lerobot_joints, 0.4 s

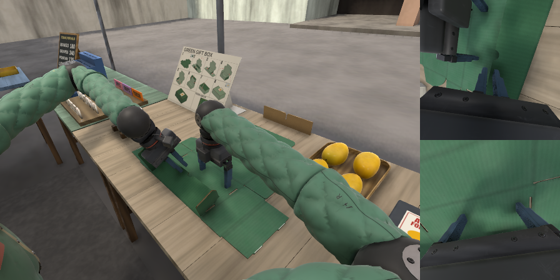R joints 91 35 -89 114 91 -91 79, 667 -35 15, 0 0 -100, 1 -100 0, 109. L joints 96 44 -95 137 63 -74 5, 598 46 43, 46 -24 -85, -88 -1 -48, 13. Torso joints 461. Base. Camera 298 -484 513, 53 66 -53, 76 -65 -5
{"right_j1.pos": 90.9, "right_j2.pos": 34.7, "right_j3.pos": -89.3, "right_j4.pos": 114.4, "right_j5.pos": 91.0, "right_j6.pos": -90.8, "right_j7.pos": 79.3, "right_grip.pos": 99, "left_j1.pos": 96.5, "left_j2.pos": 44.5, "left_j3.pos": -95.1, "left_j4.pos": 137.3, "left_j5.pos": 62.9, "left_j6.pos": -74.2, "left_j7.pos": 4.6, "left_grip.pos": 12, "t1.pos": 461.2, "forward.pos": 0.0, "left.pos": 0.0, "turn_left.pos": 0.0}

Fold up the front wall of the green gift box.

{"right_j1.pos": 90.3, "right_j2.pos": 34.6, "right_j3.pos": -89.9, "right_j4.pos": 114.4, "right_j5.pos": 90.2, "right_j6.pos": -90.3, "right_j7.pos": 79.4, "right_grip.pos": 100, "left_j1.pos": 100.8, "left_j2.pos": 45.0, "left_j3.pos": -91.9, "left_j4.pos": 136.5, "left_j5.pos": 79.9, "left_j6.pos": -77.0, "left_j7.pos": 4.5, "left_grip.pos": 8, "t1.pos": 460.3, "forward.pos": -0.1, "left.pos": -0.1, "turn_left.pos": 0.0}
